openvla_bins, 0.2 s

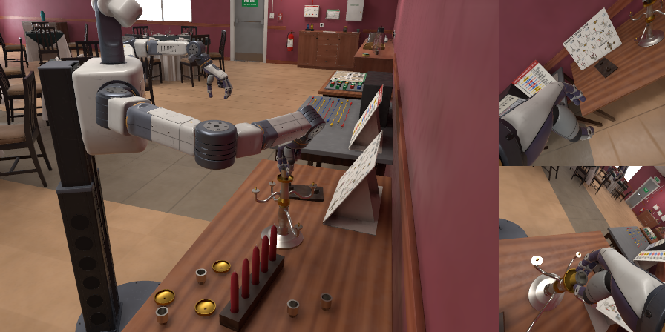R 121 15 1240, -2 92 40, -30 -38 87, 21, tips 14 30 123, 24 66 125, 5 65 124, -10 40 63, -21 39 57. L -139 -319 1713, -1 92 40, -97 -11 21, 55, tips 15 -12 125, 24 -82 125, 6 -82 126, -10 -40 66, -21 -39 59. Base. Camera 769, 2 -92 -40

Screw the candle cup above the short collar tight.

128 128 128 126 195 157 15 128 128 128 128 128 128 128 128 128 128 128 127 128 129 127 128 128 128 128 128 128 147 128 128 128 128 128 128 128 128 128 128 128 128 128 128 128 128 128 128
